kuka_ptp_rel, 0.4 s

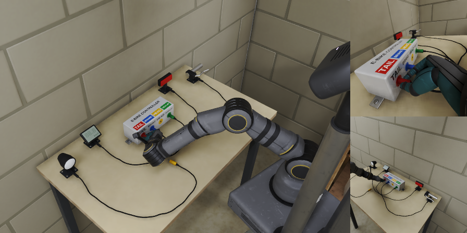R joints -36 53 16 81 96 -70 11, 556 278 39, 76 16 -63, 21 -98 1, 1, tips 12 30 103, 13 50 105, 6 38 53. Torso joints 525. Base. Camera -270 753 1067, 58 -43 -69, -59 -81 1

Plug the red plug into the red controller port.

PTP_REL {A1 0.28, A2 -1.91, A3 0.00, A4 3.48, A5 -0.26, A6 0.27, A7 1.72}
GRIP(0.0)
SET_thumb({thumb_x -1.1, thumb_y -10.2, thumb_z 5.3})
SET_index({index_x -2.5, index_y 9.9, index_z 6.9})
SET_base({forward 0.3, left 0.2, turn_left 0.01})
